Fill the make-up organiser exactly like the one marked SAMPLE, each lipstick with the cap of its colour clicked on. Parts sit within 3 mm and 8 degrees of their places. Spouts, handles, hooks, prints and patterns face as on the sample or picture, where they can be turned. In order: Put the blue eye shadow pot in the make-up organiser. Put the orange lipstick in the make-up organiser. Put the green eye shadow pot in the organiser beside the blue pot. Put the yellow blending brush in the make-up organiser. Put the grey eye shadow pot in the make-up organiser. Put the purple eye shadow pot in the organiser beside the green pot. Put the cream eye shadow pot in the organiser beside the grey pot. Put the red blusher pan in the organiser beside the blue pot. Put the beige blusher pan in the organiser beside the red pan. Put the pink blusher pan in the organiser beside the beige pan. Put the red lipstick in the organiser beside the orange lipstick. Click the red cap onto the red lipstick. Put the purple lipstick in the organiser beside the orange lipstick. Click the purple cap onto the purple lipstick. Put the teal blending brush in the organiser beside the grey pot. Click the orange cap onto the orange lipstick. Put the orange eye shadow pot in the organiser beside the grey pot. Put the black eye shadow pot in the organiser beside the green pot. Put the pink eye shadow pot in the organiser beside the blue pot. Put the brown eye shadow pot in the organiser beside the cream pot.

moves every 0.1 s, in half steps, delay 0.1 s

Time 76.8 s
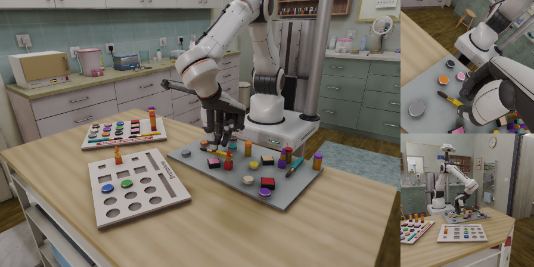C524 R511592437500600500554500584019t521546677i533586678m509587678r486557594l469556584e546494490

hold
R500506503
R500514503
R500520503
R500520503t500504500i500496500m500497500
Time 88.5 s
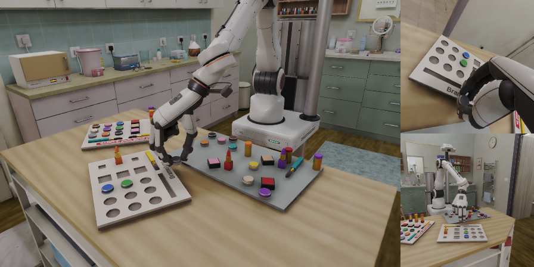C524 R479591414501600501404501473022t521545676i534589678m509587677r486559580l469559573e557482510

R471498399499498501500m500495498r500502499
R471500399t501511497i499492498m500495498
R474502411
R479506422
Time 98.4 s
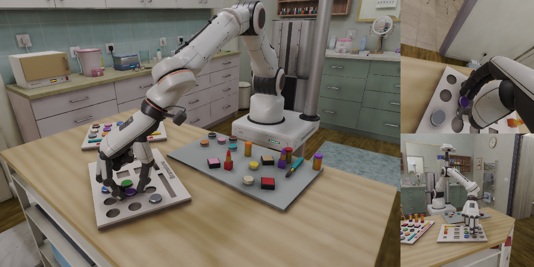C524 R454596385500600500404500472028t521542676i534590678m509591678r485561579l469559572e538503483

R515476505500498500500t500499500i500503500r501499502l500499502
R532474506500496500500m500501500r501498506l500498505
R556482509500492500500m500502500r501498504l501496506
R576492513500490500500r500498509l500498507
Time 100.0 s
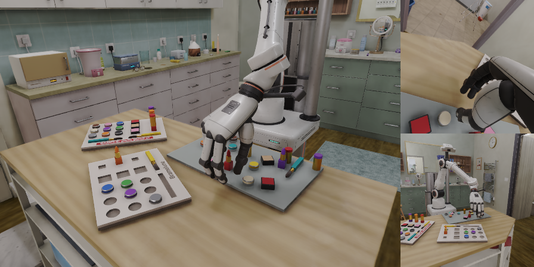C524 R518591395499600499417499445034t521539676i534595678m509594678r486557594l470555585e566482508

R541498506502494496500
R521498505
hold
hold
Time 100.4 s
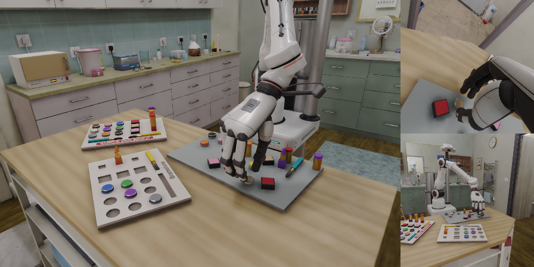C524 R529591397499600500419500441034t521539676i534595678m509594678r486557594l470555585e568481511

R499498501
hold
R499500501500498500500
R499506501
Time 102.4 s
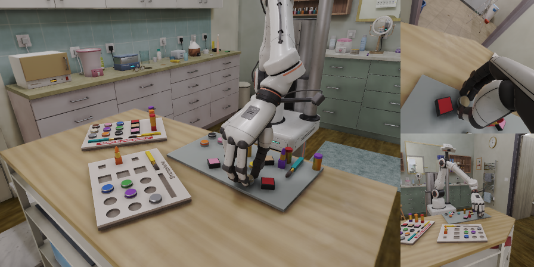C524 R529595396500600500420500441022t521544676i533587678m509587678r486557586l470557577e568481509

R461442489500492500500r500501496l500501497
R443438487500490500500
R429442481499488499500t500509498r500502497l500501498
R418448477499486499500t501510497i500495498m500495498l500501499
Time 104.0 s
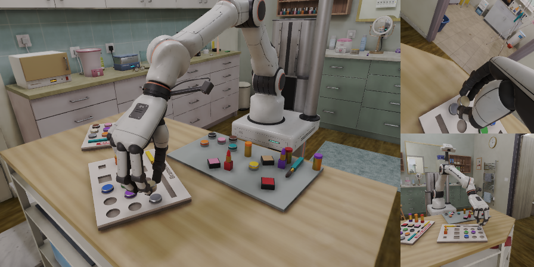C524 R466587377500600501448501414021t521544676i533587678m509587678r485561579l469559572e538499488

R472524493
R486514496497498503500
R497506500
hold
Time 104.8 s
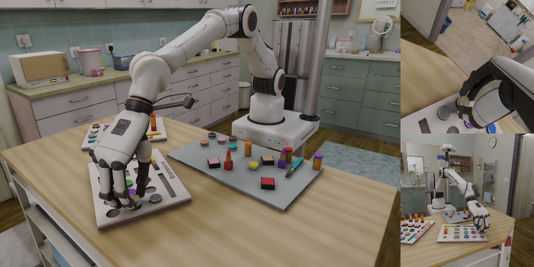C524 R458593375500600500452500412021t521544676i533587678m509587678r485561579l469559572e532505485

R500504500
R501504501
R501504501
R501504501
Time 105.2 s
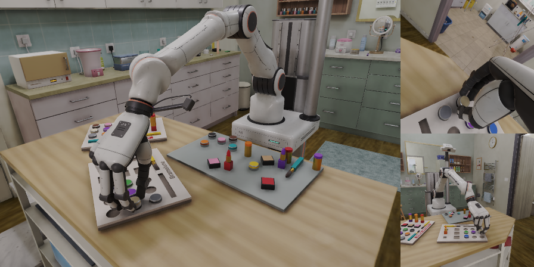C524 R458595374500600500452500412021t521544676i533587678m509587678r485561579l469559572e532506485

R501504501t500508498i500496499
Rt500503500i500499500m500498500
R500500503t500499500i500501500m500501500
Rt500499500i500502500m500502500
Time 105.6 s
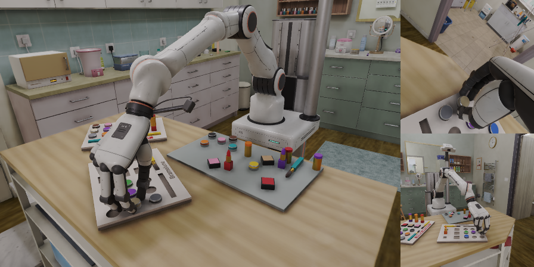C524 R458595374500600500452500412023t521544676i534587678m509588678r485561579l469559572e532506484

Rt500498500i500502500m500502500
Rt500497500i500503500m500502500
Rm500502500
R501492501t500497500i500503500m500502500
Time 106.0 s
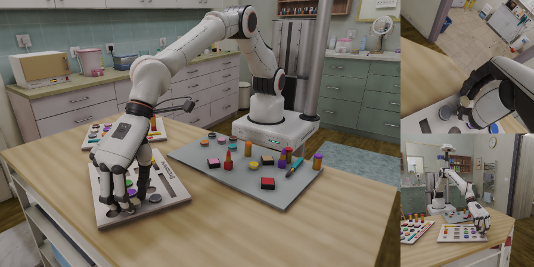C524 R458595374500600500452500412027t521542676i534590678m509590678r485561579l469559572e532506484

R505484503m500502500
R519476507500498500500t500499500i500502500m500502500r500499502l500499502
R539476511500496500500t500498500i500503500m500504500r501495505l499500505
R564482515500492500500t500496500i500505500m500505500r501497508l500498505
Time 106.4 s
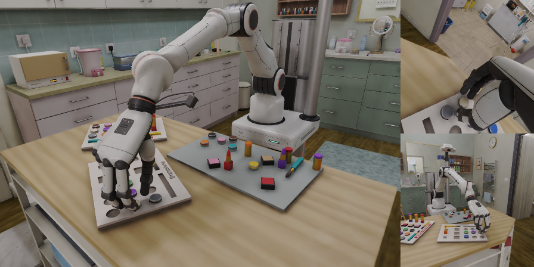C524 R461592375500600500453500412032t521540676i534593678m509593678r486560581l468559573e533504485

R587492522500490500500m500504500r501499505l501497508
R599498524500488500500r500500504l502497505
R601498525501488499500m500501500r499500503l501500502
R603498525501488499500r499500503l501500503
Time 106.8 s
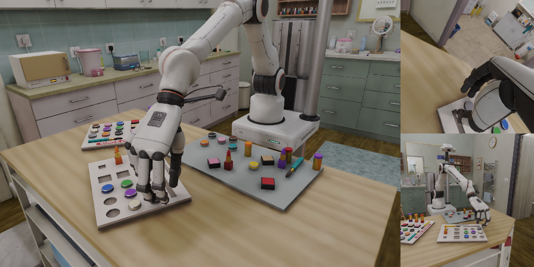C524 R480591379499600499460499409040t521536676i534597678m509597678r487557588l469556581e542495492

R603498525501490499500r500500503
R603498525501490499500r500500503
R603498525501488499500r500500503
R603498525503488497500
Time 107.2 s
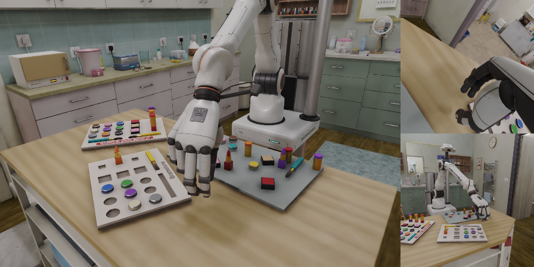C524 R503591384499600499467499406040t521536676i534597678m509598678r486557592l470556584e553487500

R603498525502488496500
R602498524500488497500
R602498524501488499500
R592498522501490499500
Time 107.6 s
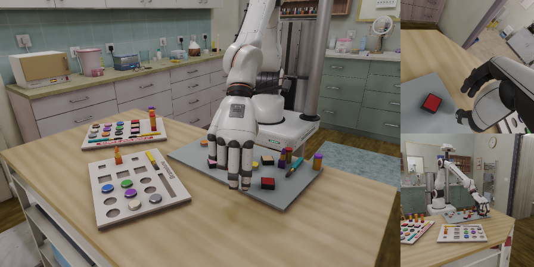C524 R526591389499600499476499403040t521536676i534597678m509598678r486557594l470556584e562482508

R574498520500492497500
R548498511500494497500
R525498507
R508498503
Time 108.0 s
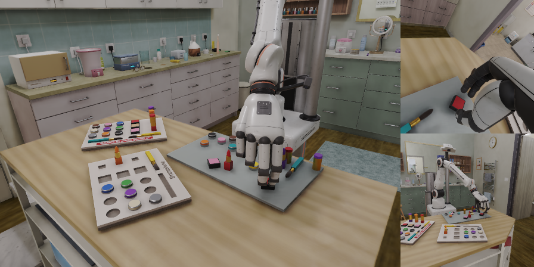C524 R540591393499600499481499402040t521536676i534597678m509598678r486557594l470556584e566480514

hold
hold
hold
hold
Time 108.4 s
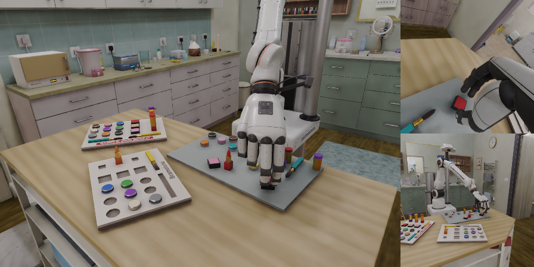C524 R541591393500600500481500402040t521536676i534597678m509598678r486557594l470556584e567480515

R500506500
R500514500
R499520501
R500518503t500501500i500498500m500497500
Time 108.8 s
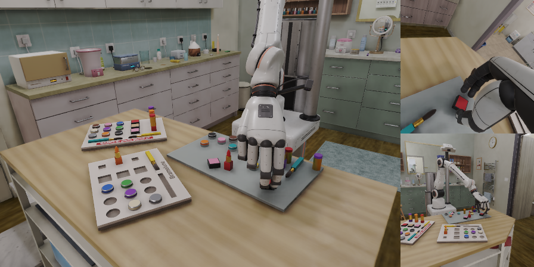C524 R541594392500600500481500402040t521536676i534597678m509598678r486557594l470556584e566480513

R500514503t500507500i500496500m500495500
R500508503t500509500i500496500m500495500
Rt500503500i500496500m500495500
Rt500497500i500496500m500499500
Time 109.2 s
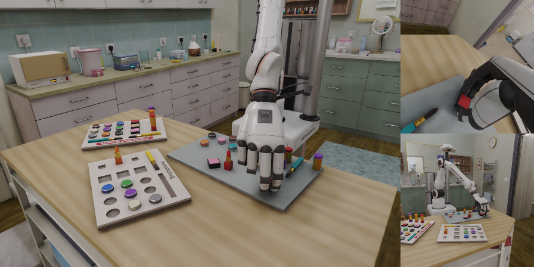C524 R540596392500600500481500402032t521540677i534593678m509593678r486557594l470556584e566481512

Rt501503499i500499500m500498499
Rt501510498i499498499m500497498r500501496l500500497
Rt501514497i499497499m500495498r500500496l501500496
Ri499496499r500500496l501501496
Rm500494498r500500496l501501496
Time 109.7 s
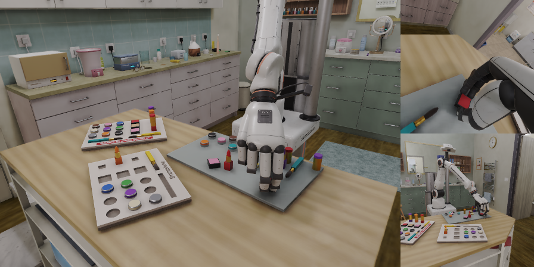C524 R540597392500600500481500402030t521542676i533593678m509592678r486557590l470556581e566481512

R499488501i499495498r500500496
R494476503r500501496l500501497
R479464503500504500500i500495499r500501496l500501497
R457460506500510500500
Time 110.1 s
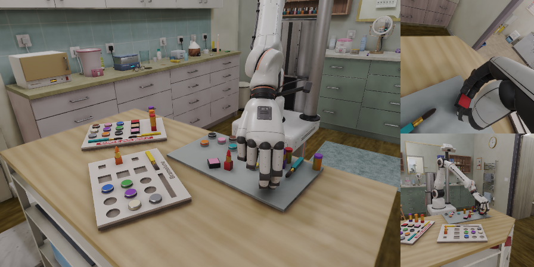C524 R540593393500600500480500402030t521542676i533593677m509592678r486558585l470558577e566481513

R430468509500518500500r499501496l500501497
R409484512500522500500
R394496514500526500500
R392498514501526501500r500502498l500501498
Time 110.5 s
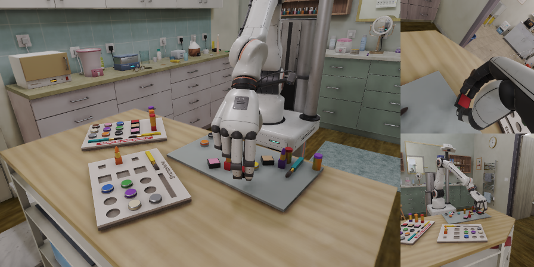C524 R523588394501600500467500406030t521542676i534593678m509592678r486559581l469559574e564480514

R392498514501526501500
R392500514500528503500
R392500514500528503500
R392498514500526503500
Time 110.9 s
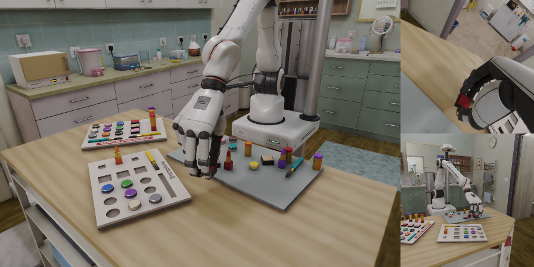C524 R500588397501600500448501414030t521542676i534593678m509592678r486560579l469560572e559482511

R390498515500526503500
R390498515500528503500
R390498513500528503500
R392498514500526503500
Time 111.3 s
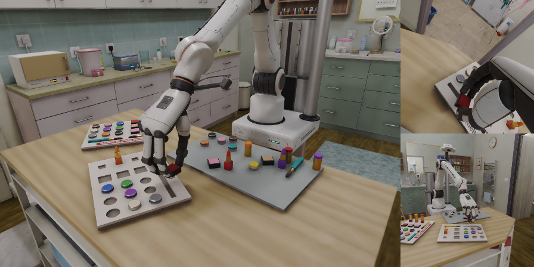C524 R476588400502600500432501427029t521542676i534593678m509592678r486560579l469560572e551485506

R392498514501526504500
R390498515501528504500
R390502513500528503500
R395506511500526503500
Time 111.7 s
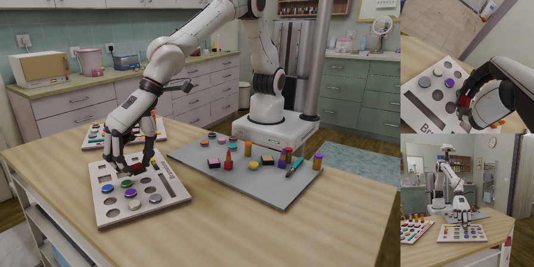C524 R452588403501600500419501442029t521542676i534593678m509592678r486560579l469560572e542491500

R406514512500524503500
R423520510500520503500
R449518506498512504500
R473512503500506506500
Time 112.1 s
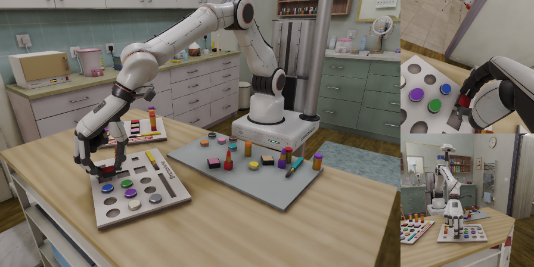C524 R433592405502600500410502456029t521542676i534593678m509592678r486560579l469560572e531499494

R490504501
hold
hold
hold
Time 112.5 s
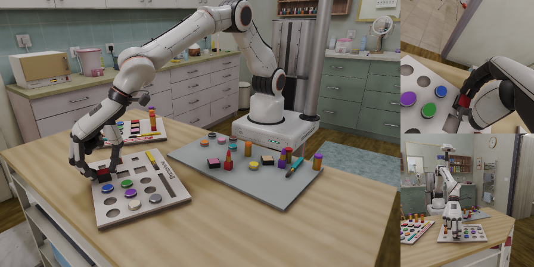C524 R430593405500600500410500457029t521542676i534593678m509592678r486560579l469560572e529501493

hold
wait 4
R504500502
R504504502
R503506503
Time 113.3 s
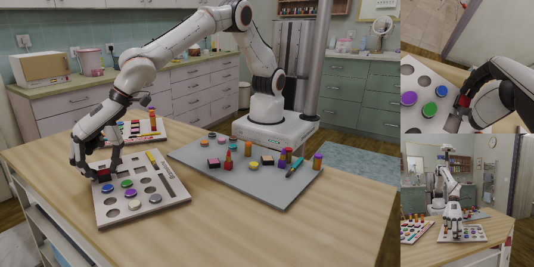C524 R431594405500600500410500457029t521542676i534593678m509592678r486560579l469560572e529501493

R501506501
R501504501
R501504501t500508498i499496499m499496499
Rt500503500i500499500m500499500
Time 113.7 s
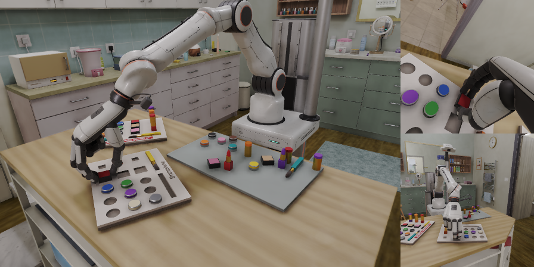C524 R431595405500600500410500457030t521542676i534593678m509592678r486560579l469560572e529501493

R500502503t500499500i500501500m500501500
Rt500499500i500501500
R501500501t500498500i500502500m500502500
Ri500503500m500502500
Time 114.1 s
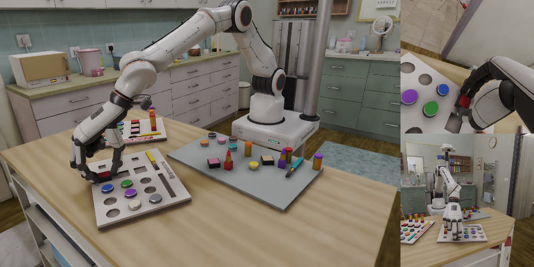C524 R431595405500600500410500457033t521540676i534594678m509594678r486560579l469560572e529501493

Rt501498500
R501490501
R504478502i500502500
R515458505500496500500t500499500m500501500r500498503l500499502
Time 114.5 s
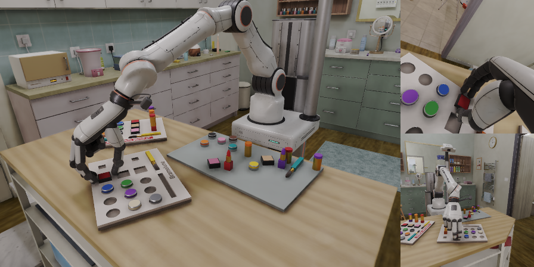C524 R431594405500600500410500457037t522538676i534596678m509596678r486560579l469560572e529501493

R531442507500492500500i500499500r500497509l501497508
R555434510499486499500t500499500i500499500r500500507l501498505
R574436511500480497500t500499500r500499504l501498507
R588446515501476499500r500500503l501499506
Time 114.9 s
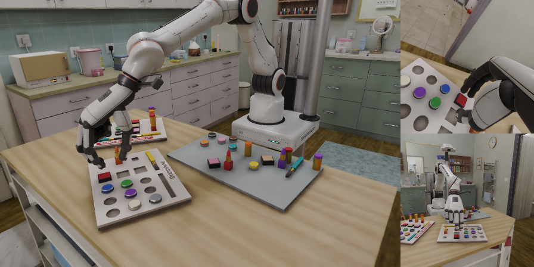C524 R440583406500600500413500450038t521537676i534596678m509597678r486559587l469557578e535495498

R597462515501474499500
R600480515500472497500r500500503
R598492517500472497500r500500503
R598498517500472497500r500500503l500499501
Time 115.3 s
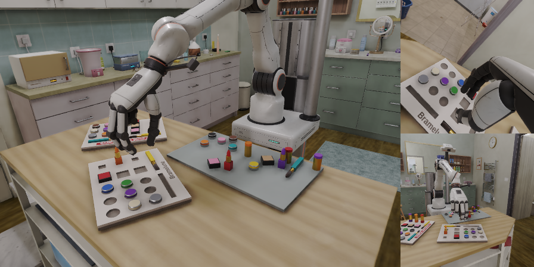C524 R460576409499600500425499434038t521537676i534596678m509597678r486558590l470556584e547486508

R597500515500474497500
R597500515500474497500r500499502
R598500517500472497500l501500500
R600498518502472496500
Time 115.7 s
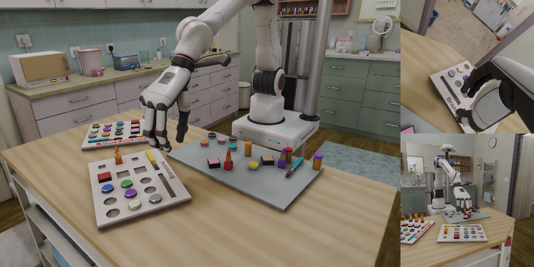C524 R481576412499600500440499420038t521537676i534596678m509597678r486557594l469555585e558480517

R598498517502472496500
R600500515500472497500
R598500517500474497500
R597500515500474497500
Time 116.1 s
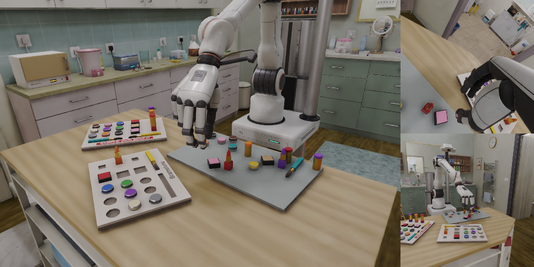C524 R503576416499600500457499410038t521537676i534596678m509597678r486557594l470555585e566478527

R597502515500472497500
R598512517502472496500
R597524515502474496500
R597538515500472497500
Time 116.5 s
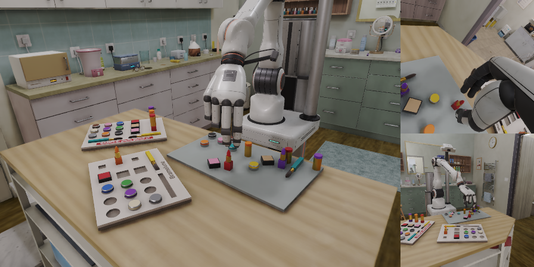C524 R524578419499600500476500403038t521537676i534596678m509597678r486557594l470555585e573477536

R594546515500474497500
R583548514500478497500
R565540512499482496500
R542530508499488496500
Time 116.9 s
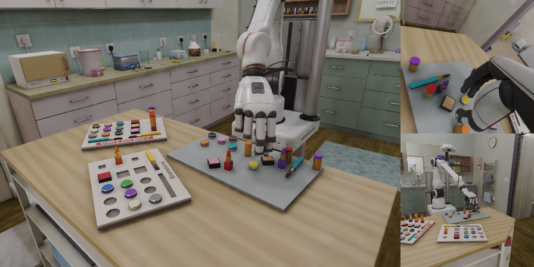C524 R543588422498600500494500400038t521537676i534596678m509597678r486557594l470555585e574477540

R522518504500494497500
R510508502
R501502501
hold
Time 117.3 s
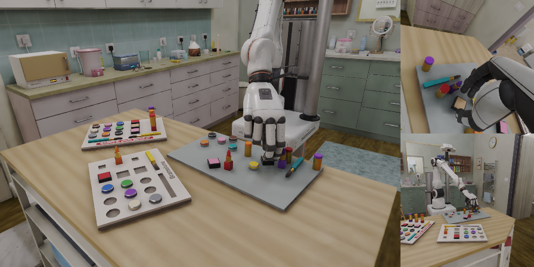C524 R547591422499600500498500400038t521537676i534596678m509597678r486557594l470555585e574477540

hold
R499506501
R499514501
R499522501
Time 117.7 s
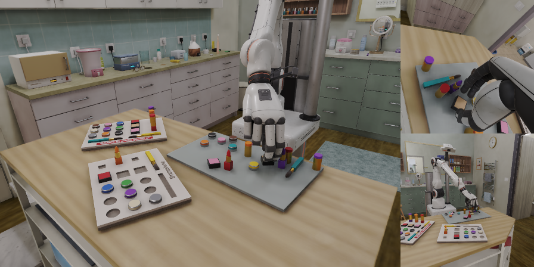C524 R547592422500600500498500400038t521537676i534596678m509597678r486557594l470555585e574477540

R499520501t500502500i500498500m500497500
R499516501t500504500i500496500m500495500
R500508500i500496500m500495500
Rt500503500i500496500m500495500
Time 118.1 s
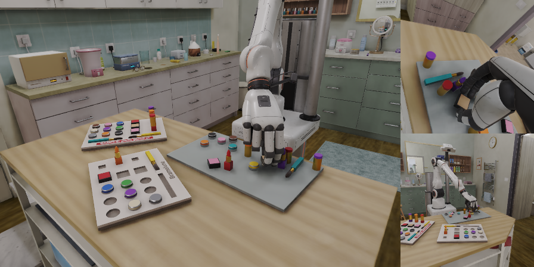C524 R547597422500600500498500400033t522539676i534593678m509593678r486557594l470555585e573477537

Rt500499500i500496500m499500500
R500500503t500502500i499500500m500498499
Rt500508498i499498499m500496498r500501497l500501497
Rt501513497i499496499m500494498r500500496l501500496
Ri500495499r500500496l501501496
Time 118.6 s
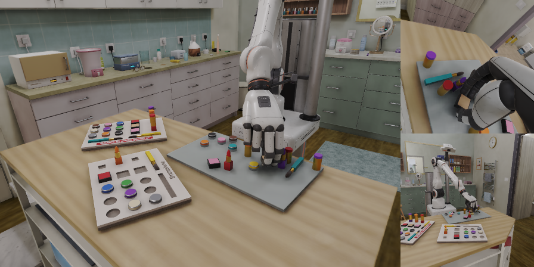C524 R547597422500600500498500400031t521539677i533592678m509592678r486557593l470555584e573477537

Ri500494499m499493498r500500496l501501496
Rt501512498r500500496l501501496
R499500501r500500496
Rt501512497m500494498r499501496l500501497
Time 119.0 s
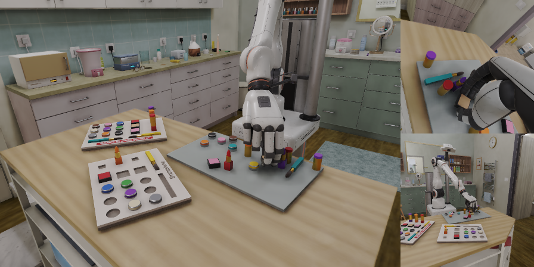C524 R547597422500600500498500400029t522540676i534591678m509591678r486557587l470557578e573477537

Rr499501496l500501497
hold
R499500501r500501497l500501497
hold
